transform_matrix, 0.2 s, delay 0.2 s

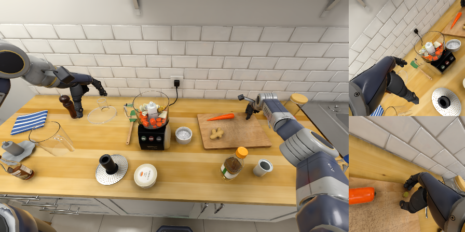R 729 -423 40, 0 0 -100, 92 -39 0, 40, tips 15 19 124, 24 75 125, 6 74 125, -10 40 66, -22 39 60. L 474 300 336, 1 0 -100, -97 26 0, 96, tips 15 12 123, 23 -106 124, 6 -106 125, -10 -40 66, -21 -39 60. Base. Head 2 46. Camera 115 3 655, 69 2 -72, 4 -100 0
right matrix: 0.386 0.922 -0.003 0.729 0.922 -0.386 0.002 -0.423 0.001 -0.004 -1.000 0.040; gripper: 0.040; thumb: 0.015 0.019 0.124; index: 0.024 0.075 0.125; middle: 0.006 0.074 0.125; ring: -0.010 0.040 0.066; little: -0.022 0.039 0.060
left matrix: -0.259 -0.966 0.005 0.474 -0.966 0.259 0.003 0.300 -0.005 -0.004 -1.000 0.336; gripper: 0.096; thumb: 0.015 0.012 0.123; index: 0.023 -0.106 0.124; middle: 0.006 -0.106 0.125; ring: -0.010 -0.040 0.066; little: -0.021 -0.039 0.060
base: 0.000 0.000 0.000
head: 0.035 0.804

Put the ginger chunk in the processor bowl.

right matrix: 0.386 0.922 -0.002 0.729 0.922 -0.386 0.000 -0.424 0.000 -0.002 -1.000 0.040; gripper: 0.030; thumb: 0.015 0.024 0.124; index: 0.024 0.070 0.125; middle: 0.006 0.069 0.125; little: -0.021 0.039 0.060
left matrix: -0.259 -0.966 0.005 0.474 -0.966 0.259 0.003 0.300 -0.004 -0.004 -1.000 0.335
head: 0.037 0.804
